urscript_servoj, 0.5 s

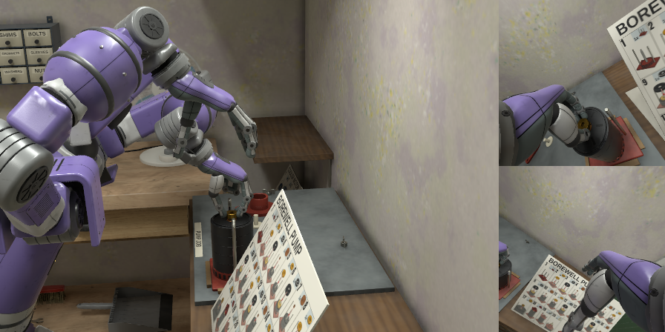R joints 35 121 51 115 117 -88 46, 378 -243 393, 0 0 -100, 100 0 0, 96, tips 15 -12 123, 21 106 124, 4 106 125, -13 107 122. L joints 144 25 -88 131 76 -101 111, 418 15 167, 0 0 -100, -99 -14 0, 17, tips 14 -31 123, 23 -64 125, 5 -64 124, -10 -43 56. Torso joints 306. Base. Camera 344 -1233 707, 9 94 -33, 99 -10 -3
servoj([0.6124, 2.1166, 0.8835, 2.0008, 2.0351, -1.5412, 0.8065]) # right
rq_move(0) # right
set_thumb([0.015, -0.012, 0.123]) # right
set_index([0.021, 0.106, 0.124]) # right
set_middle([0.004, 0.106, 0.125]) # right
set_ring([-0.013, 0.107, 0.122]) # right
servoj([2.5102, 0.4443, -1.5348, 2.2933, 1.3259, -1.7601, 1.9422]) # left
rq_move(209) # left
set_thumb([0.014, -0.031, 0.123]) # left
set_index([0.023, -0.064, 0.125]) # left
set_middle([0.005, -0.064, 0.124]) # left
set_ring([-0.010, -0.043, 0.056]) # left
set_torso([0.306])
set_base([0.000, 0.000, 0.0000])

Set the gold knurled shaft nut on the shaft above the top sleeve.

servoj([0.6126, 2.1160, 0.8834, 1.9992, 2.0349, -1.5420, 0.8049]) # right
servoj([2.3676, 0.7484, -1.4354, 2.3056, 1.3807, -1.2373, 0.8825]) # left
rq_move(248) # left
set_thumb([0.016, -0.055, 0.114]) # left
set_index([0.021, -0.050, 0.120]) # left
set_middle([0.005, -0.052, 0.119]) # left
set_base([0.000, 0.000, 0.0001])
